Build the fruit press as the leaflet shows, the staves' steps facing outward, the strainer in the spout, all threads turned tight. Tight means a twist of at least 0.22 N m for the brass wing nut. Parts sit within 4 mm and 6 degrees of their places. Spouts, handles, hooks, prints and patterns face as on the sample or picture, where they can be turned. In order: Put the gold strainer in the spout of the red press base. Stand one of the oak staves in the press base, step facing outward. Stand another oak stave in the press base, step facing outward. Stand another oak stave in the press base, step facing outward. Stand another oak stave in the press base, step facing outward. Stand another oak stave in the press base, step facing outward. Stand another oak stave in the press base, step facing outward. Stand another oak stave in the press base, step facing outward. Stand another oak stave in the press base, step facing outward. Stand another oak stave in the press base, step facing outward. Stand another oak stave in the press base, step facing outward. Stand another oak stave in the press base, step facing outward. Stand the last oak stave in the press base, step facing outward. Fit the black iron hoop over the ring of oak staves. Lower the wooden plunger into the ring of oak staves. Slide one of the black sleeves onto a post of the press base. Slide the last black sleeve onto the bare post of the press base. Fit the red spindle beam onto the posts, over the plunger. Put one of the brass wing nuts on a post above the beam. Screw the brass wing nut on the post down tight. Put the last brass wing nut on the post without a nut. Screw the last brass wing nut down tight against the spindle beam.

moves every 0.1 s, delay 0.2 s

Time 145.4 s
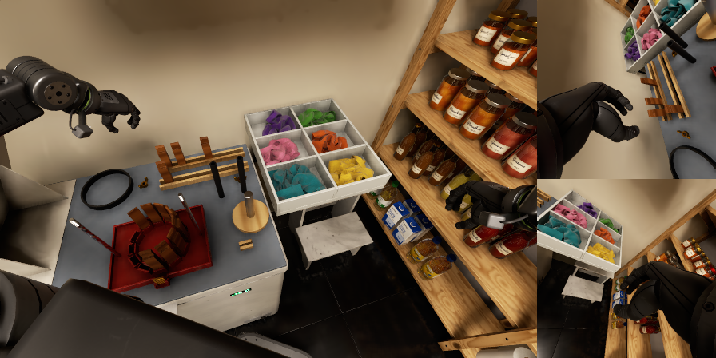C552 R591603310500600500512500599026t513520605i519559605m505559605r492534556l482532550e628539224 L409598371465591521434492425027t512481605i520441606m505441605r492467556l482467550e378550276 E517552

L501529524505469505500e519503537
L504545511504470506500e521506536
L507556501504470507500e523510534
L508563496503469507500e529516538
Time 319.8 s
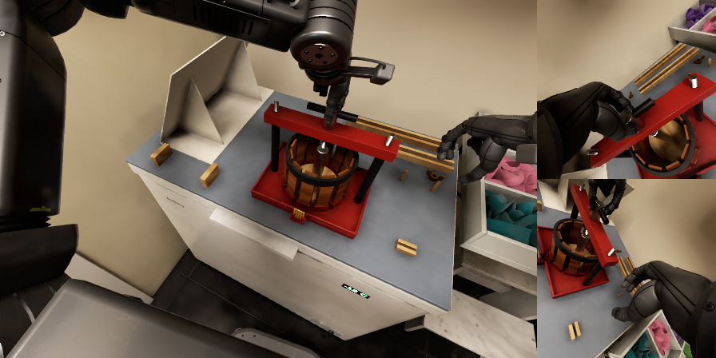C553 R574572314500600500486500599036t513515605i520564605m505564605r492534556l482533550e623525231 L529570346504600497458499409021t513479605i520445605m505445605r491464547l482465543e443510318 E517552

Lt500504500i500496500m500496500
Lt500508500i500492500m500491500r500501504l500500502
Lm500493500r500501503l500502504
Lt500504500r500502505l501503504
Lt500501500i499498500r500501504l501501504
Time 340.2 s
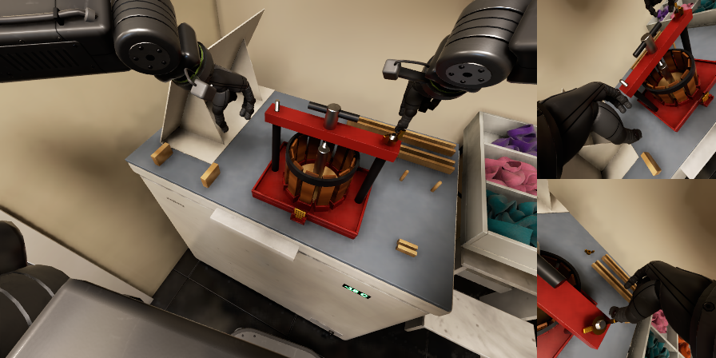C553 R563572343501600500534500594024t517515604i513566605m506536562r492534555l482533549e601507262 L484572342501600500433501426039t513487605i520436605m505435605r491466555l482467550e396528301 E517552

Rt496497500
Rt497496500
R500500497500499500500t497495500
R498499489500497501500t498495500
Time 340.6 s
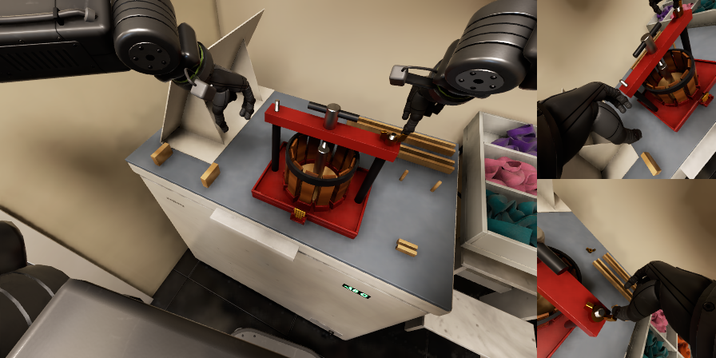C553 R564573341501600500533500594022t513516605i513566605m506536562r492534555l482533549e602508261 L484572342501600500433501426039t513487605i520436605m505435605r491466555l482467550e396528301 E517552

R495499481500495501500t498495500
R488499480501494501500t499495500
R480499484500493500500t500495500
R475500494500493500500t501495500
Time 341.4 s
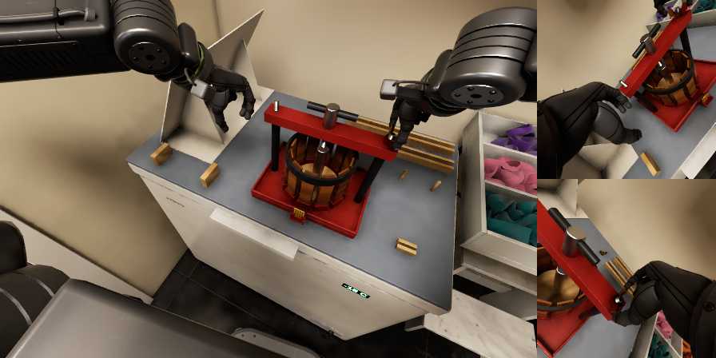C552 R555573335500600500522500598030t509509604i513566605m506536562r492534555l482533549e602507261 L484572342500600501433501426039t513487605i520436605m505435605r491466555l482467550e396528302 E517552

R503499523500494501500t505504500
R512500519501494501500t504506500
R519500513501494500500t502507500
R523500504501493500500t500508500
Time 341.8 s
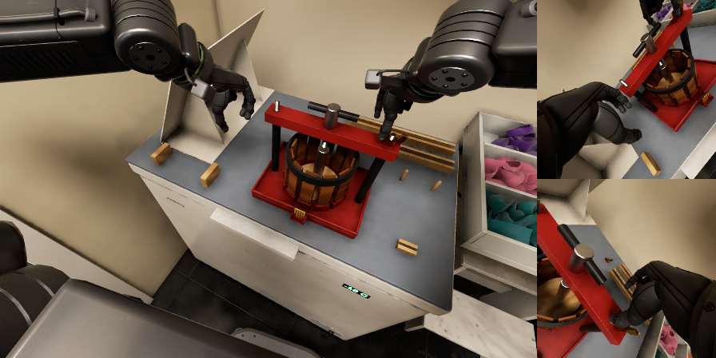C553 R552573343500600499514501599033t513506604i513566605m506536562r492534555l482533549e599509266 L484572342500600501433501426039t513487605i520436605m505435605r491466555l482467550e396528302 E517552

R524500494501493500500e516506486
R520499485500493500500t497505499
R513499478500494500500
R503500474500494500500t495500500
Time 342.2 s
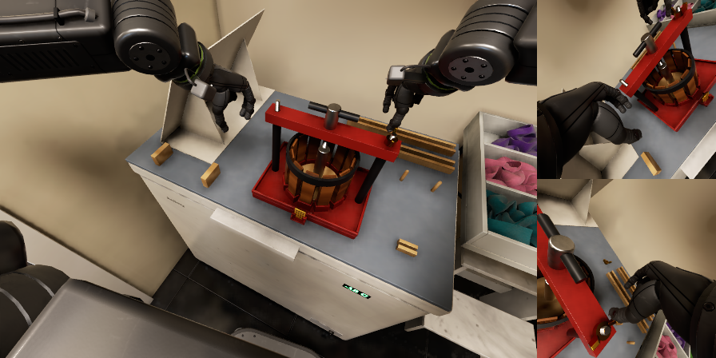C553 R558573346500600500506500600026t517513604i513566605m506536562r492534555l482533549e604512264 L484572342501600500433501426039t513487605i520436605m505435605r491466555l482467550e396528301 E517552

R494500474500494500500t496497500
R484500478500493500500t496495501
R478500485500493500500t498494501
R474500495500494500500t500493501
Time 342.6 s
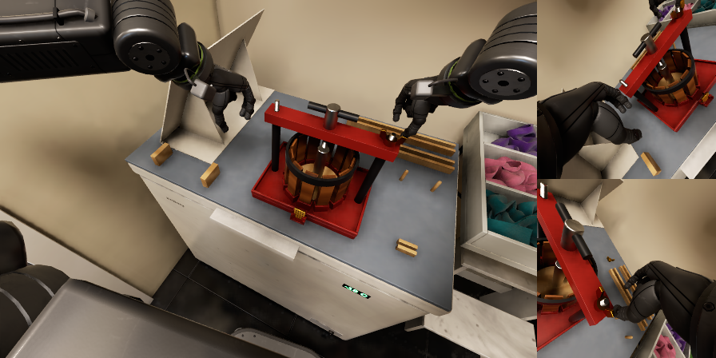C553 R561573338500600500499500600020t512518604i513566605m506536562r492534555l482533549e608513257 L484572342500600500433501426039t513487605i520436605m505435605r491466555l482467550e396528301 E517552

R473500504500494500500e486495516
R478499514500494500500t503495500
R485499520500493500500t504498500
R495499523500494501500t505501500
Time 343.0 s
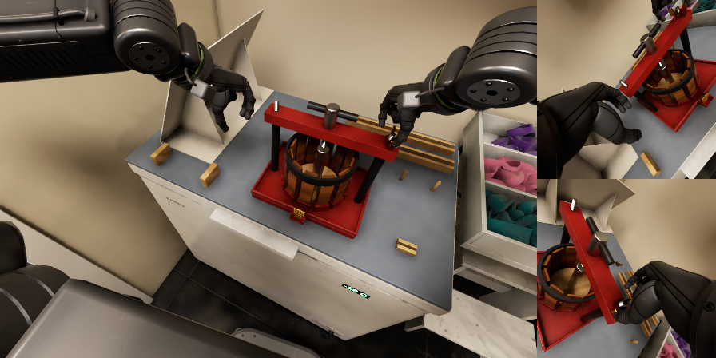C553 R552573336500600500491500600027t508511604i513566605m506536562r492534555l482533549e606512259 L484572342500600501433501426039t513487605i520436605m505435605r491466555l482467550e396528302 E517552

R505500522500494501500t505504500
R514500518501494500500t504506500
R521500511501494500500t502507500
R524500501501494500500t499507500
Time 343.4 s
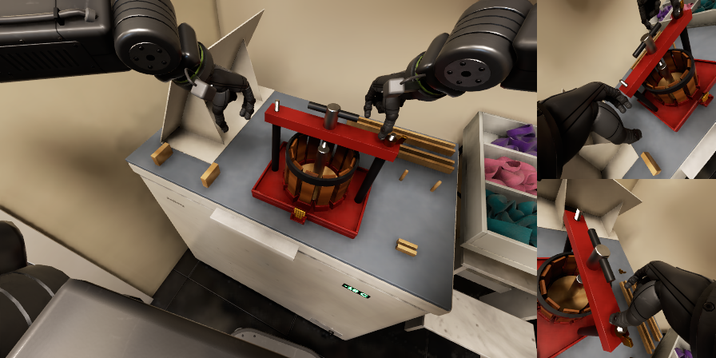C553 R550573343500600500483500598033t513506604i513566605m506536562r492534555l482533549e603513265 L484572342500600501433501426039t513487605i520436605m505435605r491466555l482467550e396528302 E517552

R523500491500493500500t497506500
R518500482500493500500t495504500e516505482
R511500477500494500500t495501500
R500499475500494500500t495498500
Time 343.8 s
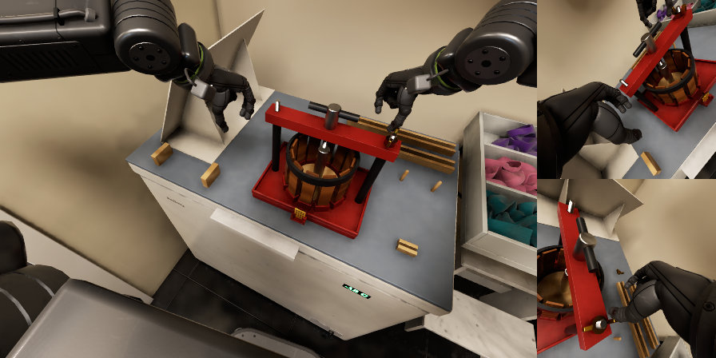C553 R557573345500600500475500597024t517514604i513566605m506536562r492534555l482533549e608517262 L484572342501600500433501426039t513487605i520436605m505435605r491466555l482467550e396528301 E517552

R491499477500493500500t497496500
R489500484500488500500t498494500
R491500490500482500500t500493501
R493500494500479501500t502493501
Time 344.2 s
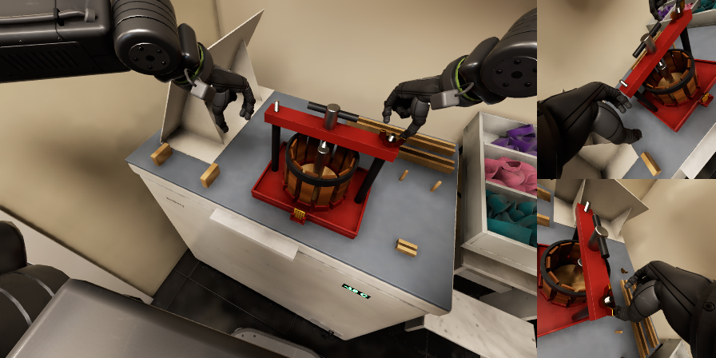C553 R558573338500600500467500595021t511518604i513566605m506536562r492534555l482533549e611518257 L484572342500600500433501426039t513487605i520436605m505435605r491466555l482467550e396528301 E517552

R494499495500478501500t503493501
R495499495500478500500t504495500e503513505
R495499495500477500500t505496500e502512506
R495499494500477500500t505498500e501512506
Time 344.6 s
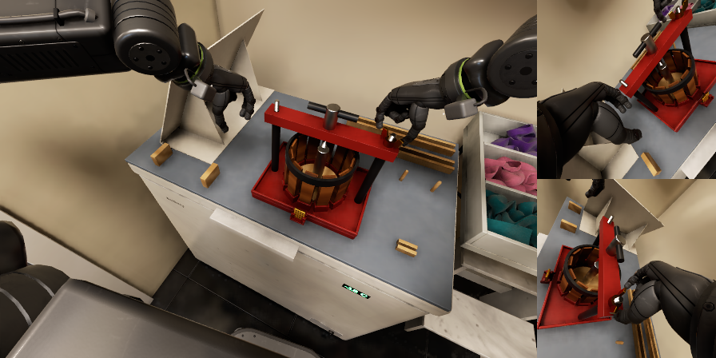C553 R555573335500600500446500584027t509512605i513566605m506536562r492534555l482533549e614522257 L484572342500600500433501426039t513487605i520436605m505435605r491466555l482467550e396528301 E517552

R496499495500479500500t505499500e501513507
R498500496500486500500t505500500e500509505
hold
R499499498t504501500
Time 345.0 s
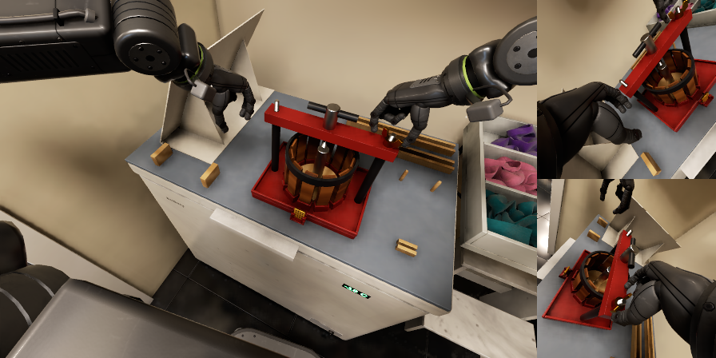C553 R553573334500600500425500566029t511509604i513566605m506536562r492534555l482533549e614526258 L484572342500600500433501426039t513487605i520436605m505435605r491466555l482467550e396528301 E517552

Rt504502500
hold
Rt503503500
hold
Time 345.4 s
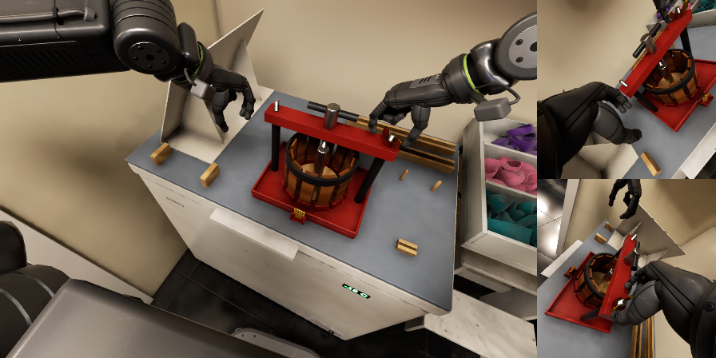C553 R553573334500600500421500562029t513509604i513566605m506536562r492534555l482533549e614527259 L484572342500600501433501426039t513487605i520436605m505435605r491466555l482467550e396528301 E517552

R500499499500499500500t501501500i500496500
R501500501500496500500t499500500i500490500
R502500502500494500500t500508500i501494500
R503500501500494500500t501522496i502484496m500500498r500500498l501500499
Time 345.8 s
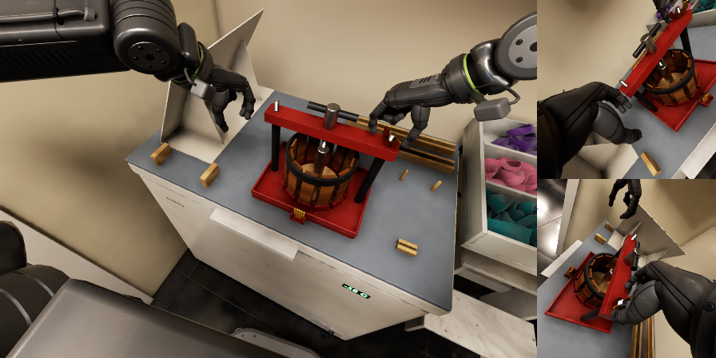C553 R553573334500600500421500561028t513510604i513566605m506536562r492534555l482533549e614527259 L484572342500600501433501426039t513487605i520436605m505435605r491466555l482467550e396528301 E517552

R504500498500495500500t503535490i504473489m500500497l501500498
R504499497t503534486i504471486r500500497
R503499496501500500500t503528488i503482491m500500497l500500498
R501499497500503500500t502517494i502489496r500500498l500500498
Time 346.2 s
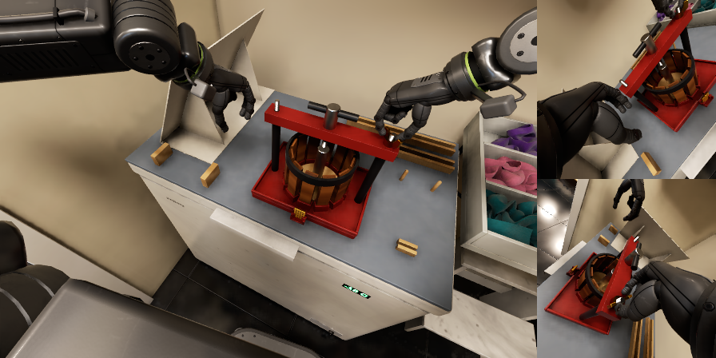C553 R554573334500600500417500556003t513525603i515545601m506536560r492534554l482533548e614529260 L484572342500600500433501426039t513487605i520436605m505435605r491466555l482467550e396528301 E517552

R501499497500508500500t502508498i500495499m500500497r500500498
R501499498500514500500t502499501i499503502r500500498l500500498
R501499499500518500500t502495501i499506502m500500497r500500498
R501500499500520500500i499505501r500501498l500501498e498485494
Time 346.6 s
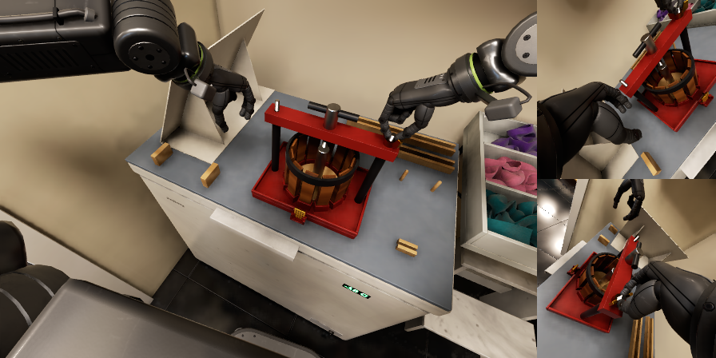C553 R555573334500600500419500558000t512529602i515546602m506536557r492534551l482533546e615528259 L484572342500600501433501426039t513487605i520436605m505435605r491466555l482467550e396528301 E517552

R501500499500521500500m500501500r500501499l500501500
R501500499500521500500t502501501i499502502r500501500
R501500499500521500500t502499501i499503502m500500502r500501501l500500501
R501500499500521500500t502497501i499505502m500500503r500500503l500499502
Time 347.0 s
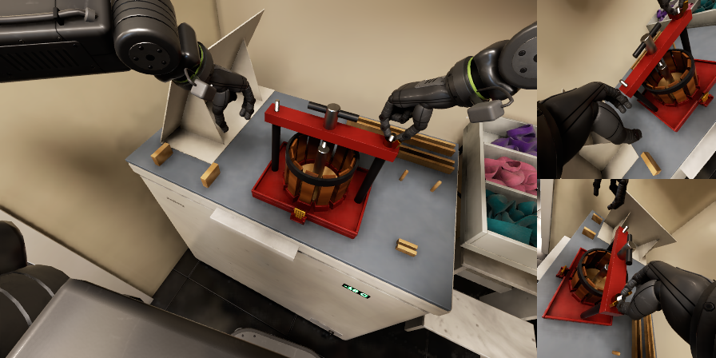C553 R555573334500600500434500575003t511527603i514548603m506537555r492534549l482534544e615524257 L484572342500600501433501426039t513487605i520436605m505435605r491466555l482467550e396528302 E517552

R501501499500521500500m500499504r500500503l501499503
R501501499500522500500m500500504r500499503l501499503
R501501499500522500500
R502501499500522500500e490484502
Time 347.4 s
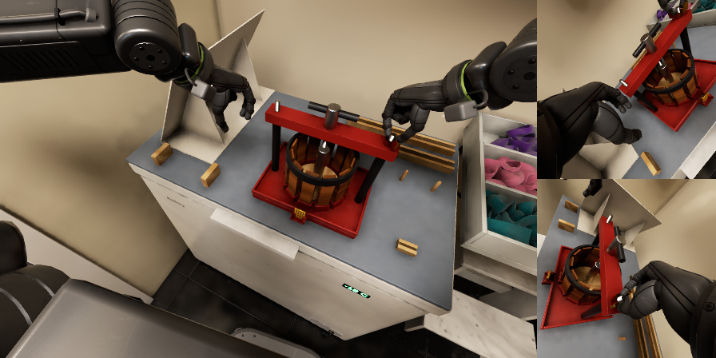C552 R555573334500600500456500590003t510527603i515548604m506537558r492534552l482533547e613519255 L484572342501600501433501426039t513487605i520436605m505435605r491466555l482467550e396528302 E517552

R502501499500521500500
R502501499500521499500
R502501499500521499500
R502501499500522500500
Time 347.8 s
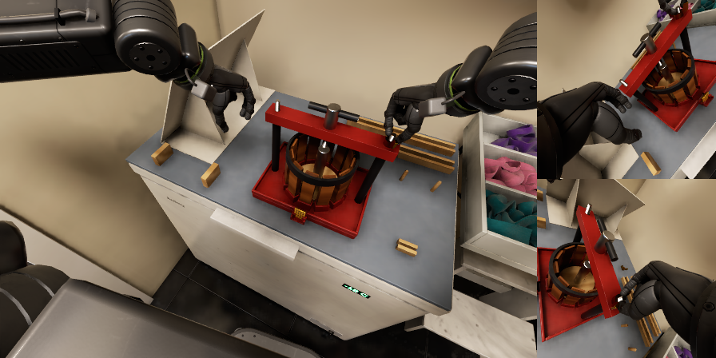C553 R555573334499600500481500598003t508526603i515548604m506537561r492534553l483533548e610514256 L484572342501600501433501426039t513487605i520436605m505435605r491466555l482467550e396528302 E517552

R502501499500522500500m499500501r500500501l500500501
R503501498500522500500
R503501498500522500500t506497501i498508501e485489509
R503501498500522500500
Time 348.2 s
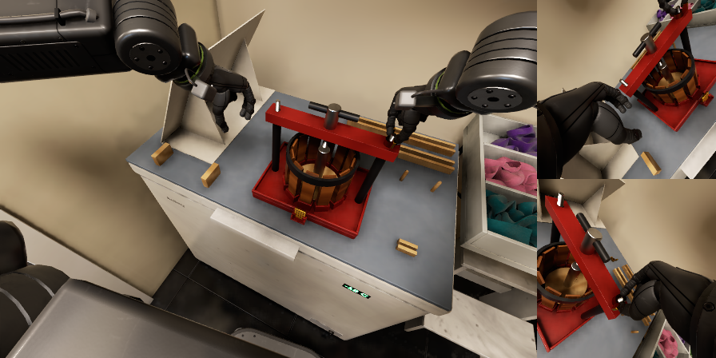C553 R555573334500600501506499600004t506526603i515548604m505537561r492534554l482533549e607510258 L484572342501600500433501426039t513487605i520436605m505435605r491466555l482467550e396528302 E517552

R503500498499522500500
R503500498499522500500
R503500498500523500500
R503500497500523499500
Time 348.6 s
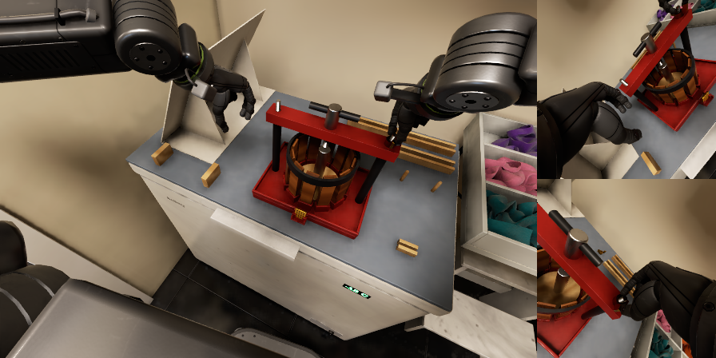C553 R556573334500600501531499595004t504526603i515548603m505537561r492534554l482533549e602507261 L484572342501600500433501426039t513487605i520436605m505435605r491466555l482467550e397528302 E517552

R503500497500520499500
hold
hold
R503500497500503500500
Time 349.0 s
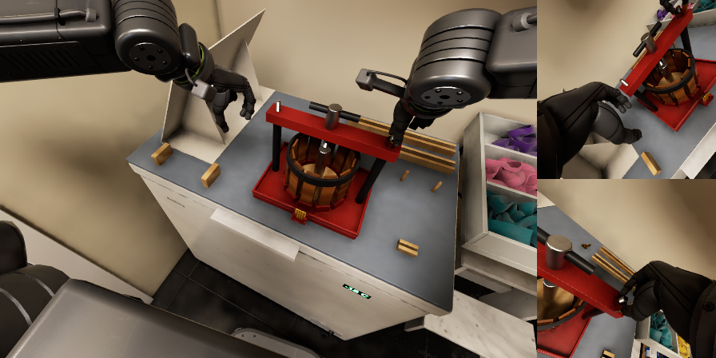C553 R556573334500600501552499585004t502526602i516548603m505537561r492534554l482533549e597504264 L484572342501600500433501426039t513487605i520436605m505435605r491466555l482467550e397528301 E517552

hold
hold
hold
R501499498500500500500
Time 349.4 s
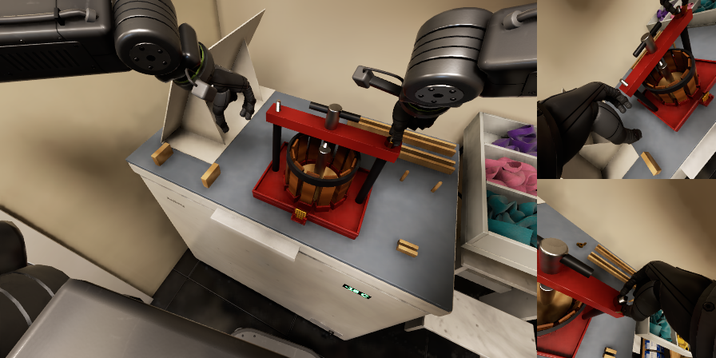C553 R556573334500600501558499581003t501526602i516548603m505537561r492534554l482533549e596504265 L484572342501600500433501426039t513487605i520436605m505435605r491466555l482467550e397528301 E517552

hold
hold
hold
R501499498500500500500
hold
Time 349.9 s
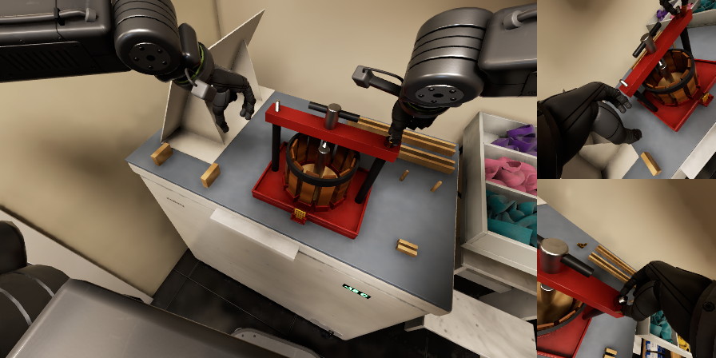C553 R555573334499600501557499582004t501526602i516548603m505537561r492534554l482533549e596504265 L484572342500600500433501426039t513487605i520436605m505435605r491466555l482467550e396528301 E517552

hold
hold
R501499498500500500500
hold
hold
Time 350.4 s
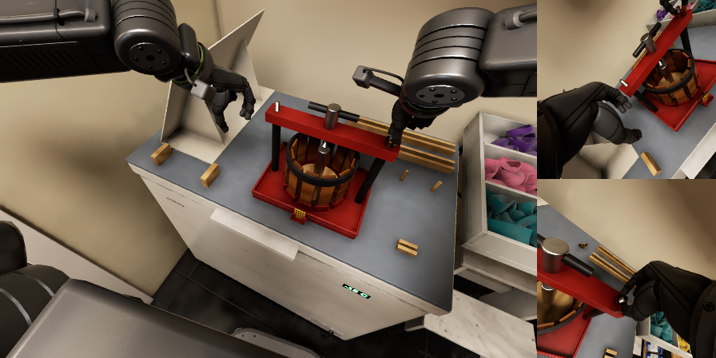C553 R555573334499600501556500583004t501526602i515548603m505537561r492534554l482533549e596504265 L484572342501600500433501426039t513487605i520436605m505435605r491466555l482467550e396528301 E517552

hold
R502500498500500499500t509497502i498507502
R504500497499499499500t509496502i498508502
R504501497499493499500t508493502i498511502r500500501
